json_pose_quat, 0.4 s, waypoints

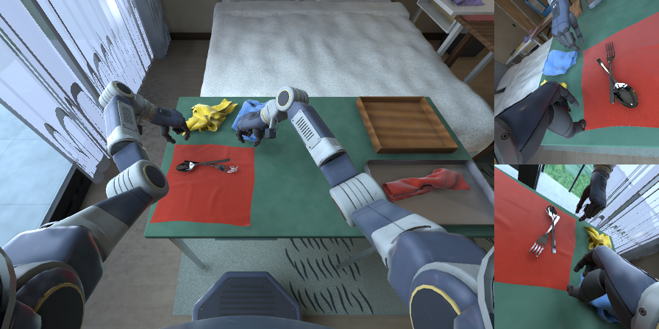R 574 -6 848, 1 2 -100, 33 94 2, 17, tips 15 24 124, 15 69 125, 6 43 74, -10 40 66, -21 39 60. L 590 242 845, 1 -1 -100, -33 94 -2, 17, tips 15 -25 124, 15 -69 125, 6 -44 75, -10 -40 66, -22 -39 59. Base. Head 0 57. Camera 74 1 1452, 56 0 -83, 0 -100 0
{"right": {"position": [0.574, -0.006, 0.848], "rotation": [0.003, 0.168, 0.986, 0.008], "gripper": 0.017, "thumb": [0.015, 0.024, 0.124], "index": [0.015, 0.069, 0.125], "middle": [0.006, 0.043, 0.074], "ring": [-0.010, 0.040, 0.066], "little": [-0.021, 0.039, 0.060]}, "left": {"position": [0.590, 0.242, 0.845], "rotation": [0.003, -0.170, 0.985, -0.008], "gripper": 0.017, "thumb": [0.015, -0.025, 0.124], "index": [0.015, -0.069, 0.125], "middle": [0.006, -0.044, 0.075], "ring": [-0.010, -0.040, 0.066], "little": [-0.022, -0.039, 0.059]}, "base": [0.000, 0.000, 0.000], "head": [-0.001, 0.999]}

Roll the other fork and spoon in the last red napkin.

{"right": {"position": [0.576, -0.003, 0.834], "rotation": [0.004, 0.157, 0.988, 0.008], "middle": [0.006, 0.043, 0.073], "little": [-0.021, 0.039, 0.059]}, "left": {"position": [0.590, 0.242, 0.835], "rotation": [0.005, -0.166, 0.986, -0.007], "thumb": [0.015, -0.024, 0.124], "little": [-0.021, -0.040, 0.059]}}
